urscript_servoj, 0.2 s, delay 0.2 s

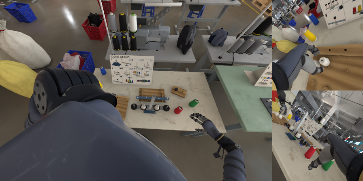R joints 19 19 -14 48 104 -74 -110, 493 -154 167, 12 59 -80, 20 77 60, 96, tips 15 -12 123, 21 106 124, 4 106 125, -13 107 122, -28 104 102. L joints -44 29 6 94 -17 -47 99, 169 506 77, 0 0 -100, -34 -94 0, 51, tips 15 -14 124, 24 -80 126, 6 -79 125, -10 -40 66, -21 -40 60. Torso joints 935. Base. Head 44 60. Camera 98 46 890, 36 35 -87, 70 -72 0
servoj([0.3305, 0.3388, -0.2503, 0.8430, 1.8170, -1.2992, -1.9203]) # right
rq_move(0) # right
set_thumb([0.015, -0.012, 0.123]) # right
set_index([0.021, 0.106, 0.124]) # right
set_middle([0.004, 0.106, 0.125]) # right
set_ring([-0.013, 0.107, 0.122]) # right
set_little([-0.028, 0.104, 0.102]) # right
servoj([-0.7654, 0.5102, 0.0964, 1.6404, -0.2914, -0.8258, 1.7257]) # left
rq_move(121) # left
set_thumb([0.015, -0.014, 0.124]) # left
set_index([0.024, -0.080, 0.126]) # left
set_middle([0.006, -0.079, 0.125]) # left
set_ring([-0.010, -0.040, 0.066]) # left
set_little([-0.021, -0.040, 0.060]) # left
set_torso([0.935])
set_base([0.000, 0.000, 0.0000])
set_head([0.7688, 1.0483])

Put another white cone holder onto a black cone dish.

servoj([0.3311, 0.3387, -0.2505, 0.8419, 1.8171, -1.2995, -1.9206]) # right
servoj([-0.7394, 0.4972, 0.0867, 1.6019, -0.3090, -0.8087, 1.7275]) # left
set_little([-0.021, -0.040, 0.059]) # left
set_base([0.000, 0.000, -0.0001])
set_head([0.7667, 1.0474])
